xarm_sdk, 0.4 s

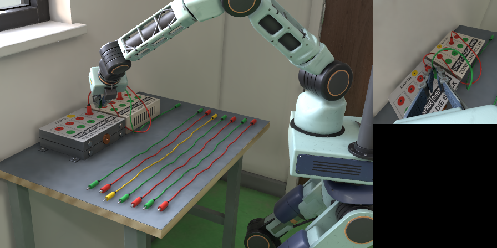R 677 -26 118, 39 -61 -69, -85 -53 -1, 10. Base. Camera 200 1249 640, 15 -90 -40, -98 -18 3
arm.set_servo_cartesian([677.4, -26.4, 118.0, -179.4, -46.6, -58.7])
arm.set_gripper_position(64)
base.move(0.0, 0.0, 0.0)

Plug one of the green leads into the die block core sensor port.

arm.set_servo_cartesian([677.4, -26.6, 115.2, -179.3, -46.4, -58.8])
arm.set_gripper_position(0)
